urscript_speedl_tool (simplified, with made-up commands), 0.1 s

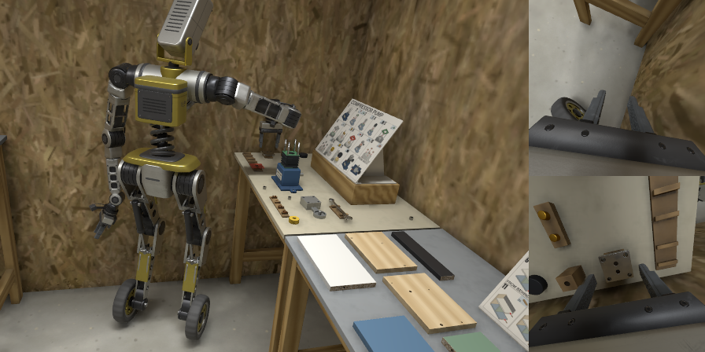R 87 587 1936, 0 100 0, -96 0 -27, 76. L -694 1028 1647, -44 89 -14, -39 -4 92, 40. Base. Camera 1448, 4 36 93, 99 -11 0

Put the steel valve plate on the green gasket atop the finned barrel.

right: speedl(in_tool([-0.010, -0.004, 0.099, 0.02, -0.07, 0.02]), a=5)
right: rq_move(80)
left: speedl(in_tool([0.000, 0.000, 0.000, 0.00, 0.00, 0.00]), a=5)
left: rq_move(163)
set_base([0.000, 0.000, 0.00])
